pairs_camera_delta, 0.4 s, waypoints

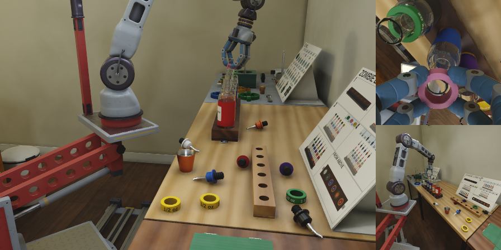R 178 -243 1293, -27 93 26, 69 37 -62, 18, tips 20 -16 146, 18 17 146, -18 17 145, -18 -17 145. Base. Camera 400, -1 -95 -31

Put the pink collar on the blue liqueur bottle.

position x=-7 y=+2 z=+0 rotation rx=+0.6 ry=+1.4 rz=-4.3 grip=-15 thumb thumb_x=-3 thumb_y=+19 thumb_z=-8 index index_x=+3 index_y=-26 index_z=-12 middle middle_x=+3 middle_y=-26 middle_z=-12 ring ring_x=+3 ring_y=+25 ring_z=-11 | base forward=+0 left=+0 turn_left=+0.0
